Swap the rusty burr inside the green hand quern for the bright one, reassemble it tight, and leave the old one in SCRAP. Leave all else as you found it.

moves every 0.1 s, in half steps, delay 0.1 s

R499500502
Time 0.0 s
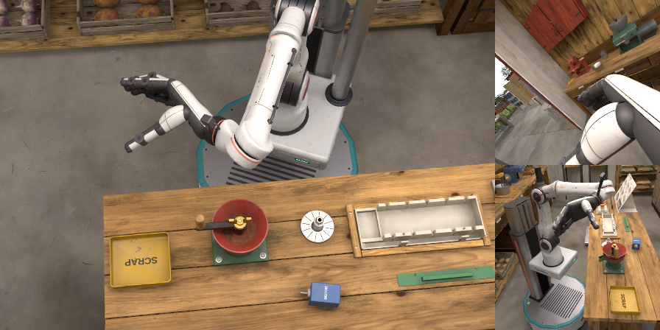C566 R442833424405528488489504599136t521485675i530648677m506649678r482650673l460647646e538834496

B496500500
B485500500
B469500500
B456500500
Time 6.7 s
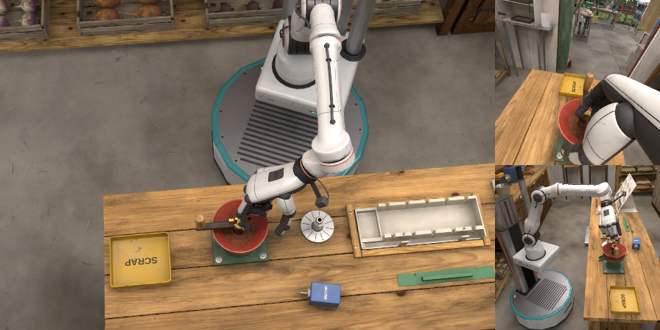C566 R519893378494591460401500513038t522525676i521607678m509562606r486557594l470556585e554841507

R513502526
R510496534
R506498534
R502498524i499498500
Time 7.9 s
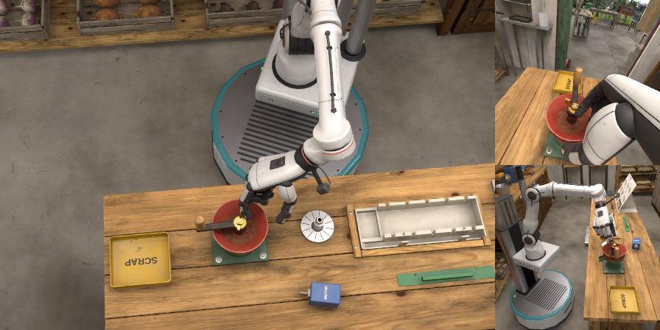C566 R518895388494591460401499513037t522526676i521605678m509562606r486557594l470556585e553837518

R448500486i499503500
R462498459
R486498441i500504500
R512498440
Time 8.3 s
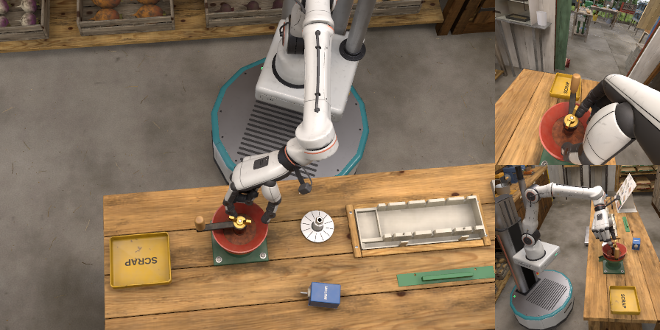C566 R509895383495592460401500514037t522526676i520607678m509562606r486557594l470556585e551840510

R539498458
R555498486i501498500
R554496518i501496500
R544496544i501495500
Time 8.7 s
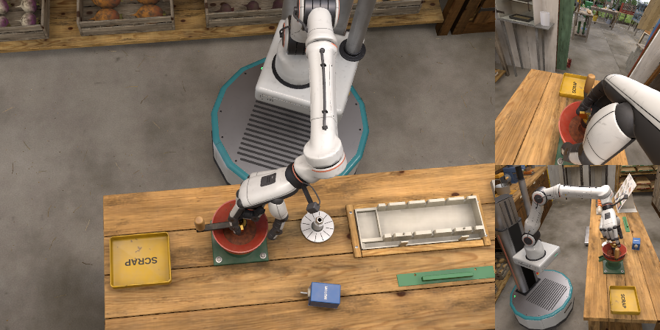C566 R516895376494592460401500514040t522526676i521612678m509562606r486557594l470556585e553842505

R519496562i500494500
R493498568i499494500
R462500552i499497500
R444500527i499500500
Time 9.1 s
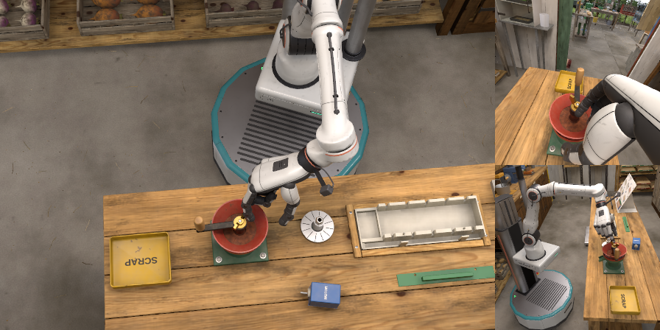C566 R520894388494591459401499513036t522525676i522604678m509562606r486557594l470556585e553837519

R444500492
R451498464i499503500
R475500444
R499500439i500505500
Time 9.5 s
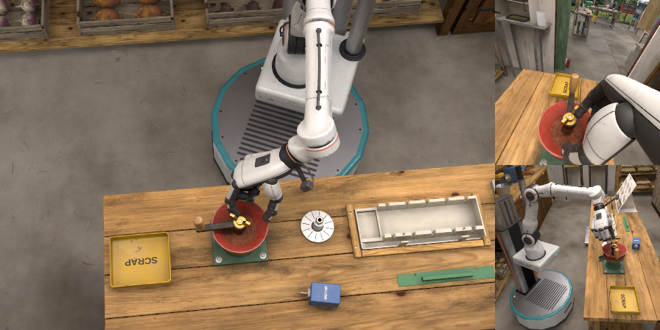C566 R509894385495592460401500513036t522526676i521604678m509562606r486557594l470556585e551839512

R529498452
R550498471
R558496504
R552496533i501496500
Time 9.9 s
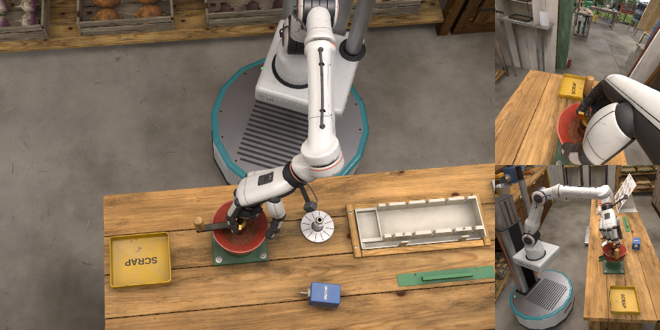C566 R516895376494592460401500514039t522526676i521611678m509562606r486557594l470556585e553842505

R529496557i501495500
R504498568i500494500
R474498559
R452500541
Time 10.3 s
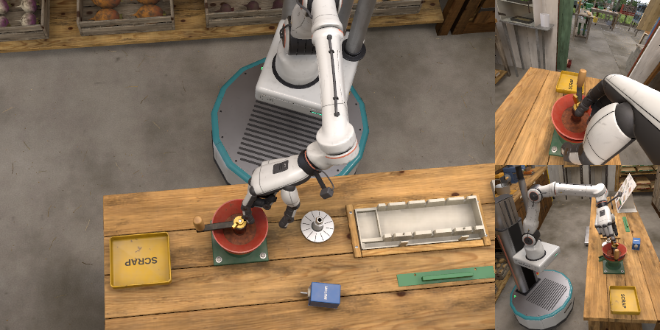C566 R521894387494591459401499513036t522526676i523605678m509562606r486557594l470556585e553837518

R442502508i498501500
R446498477i498502500
R464498451i499503500
R487498439i500504500
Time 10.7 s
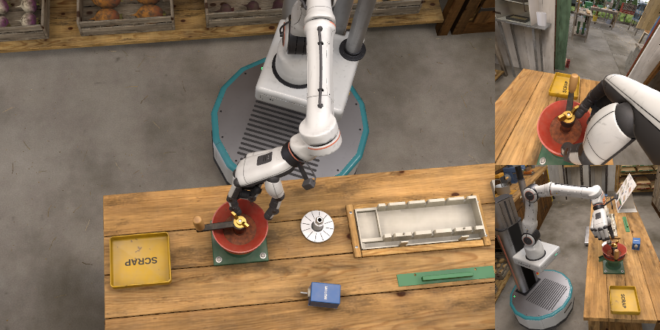C566 R510894386495591460401500513035t522526676i520603678m509561605r486557594l470556585e551839513

R516500445i501504500
R542500460i501501500
R557496490
R556496519i501497500
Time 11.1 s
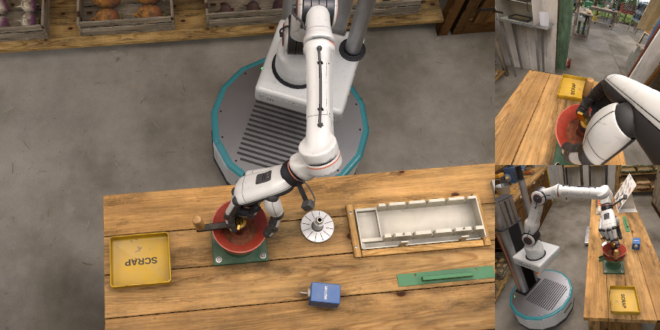C566 R515894376494592460401500514039t522526676i521611678m509562606r486557594l470556585e553842505

R539496548i500496500
R515498565i500495500
R487498565i499495500
R462500552i499498500
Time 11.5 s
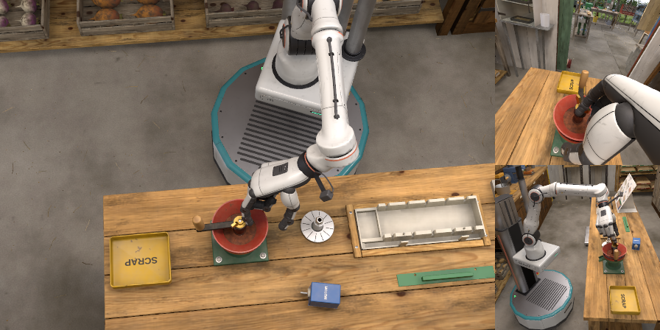C566 R521894386494591459401499513037t522526676i522606678m509562606r486557594l470556585e554838517

R444500520
R443498490
R456498460i500502500
R476498442i500503500
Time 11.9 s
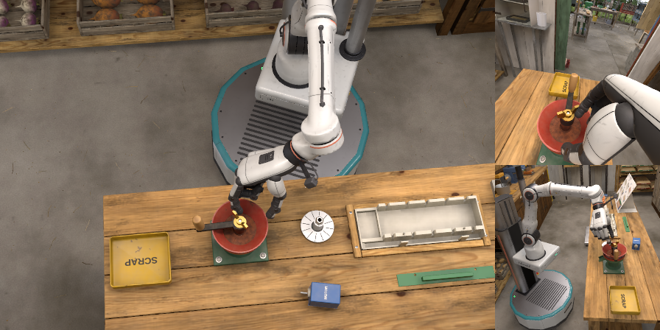C566 R511894388495591460401500513036t522526676i521604678m509561605r486557594l470556585e552838515

R505498440
R531500451i500502500
R550498478
R557498506i500498500
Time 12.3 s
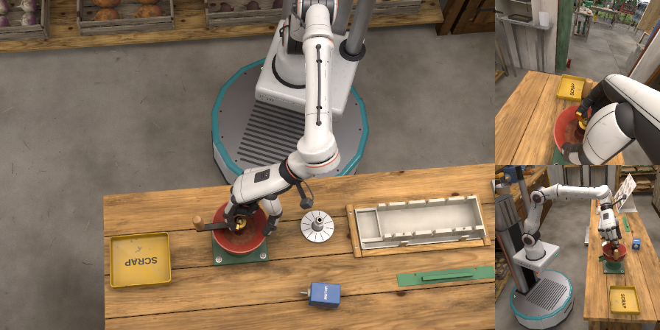C566 R513894376494592461401500514039t522526676i521610678m509562606r486557594l470556585e553842505

R547496539
R528496558i500496500
R499496564
R471498557
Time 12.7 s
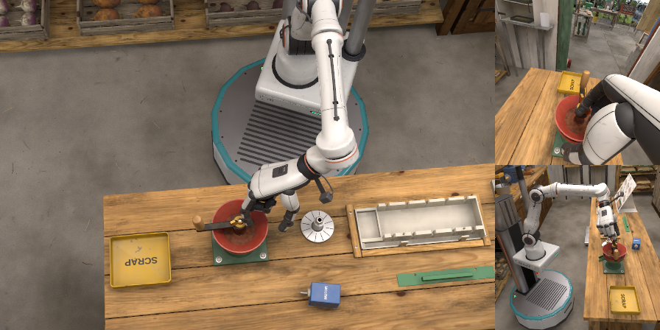C566 R522894383494591459401499513038t522526676i521608678m509562606r486557594l470556585e554839512

R448500532
R442498503
R452498471i500501500
R468498451
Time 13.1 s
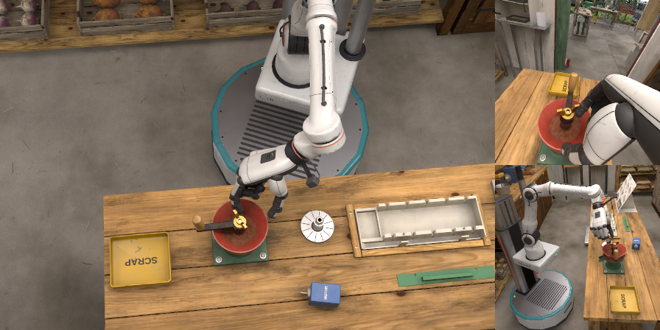C566 R513894389495591459401500513037t522526676i521607678m509562606r486557594l470556585e552837519

R494500448
R513498459
R517498480i500499500
R506498497
